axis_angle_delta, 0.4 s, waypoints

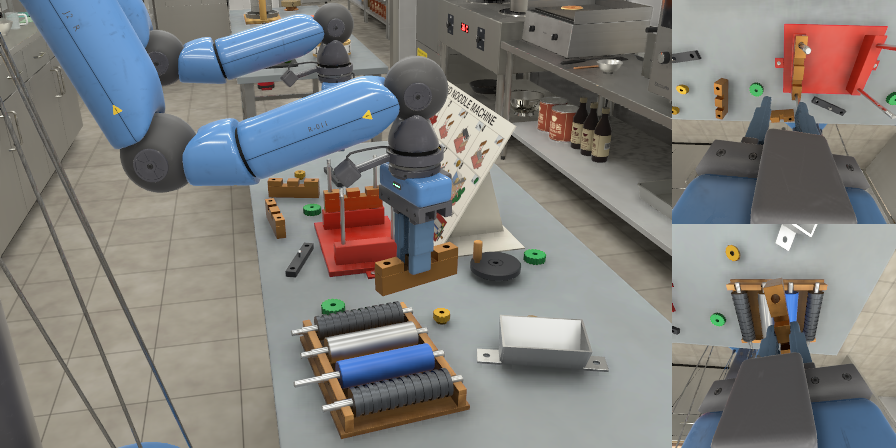R 481 -400 181, 0 -1 -100, 7 -100 1, 19. L 578 92 184, 0 1 -100, -39 -92 -1, 36. Base. Camera 103 -1089 600, 33 84 -42, 92 -38 -4

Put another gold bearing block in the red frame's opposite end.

right position: 2.5 11.5 1.4; rotation: 0.06 0.01 -1.00 7.1; gripper: 0.1
left position: -5.0 6.7 -4.5; rotation: 0.02 0.01 -1.00 28.5
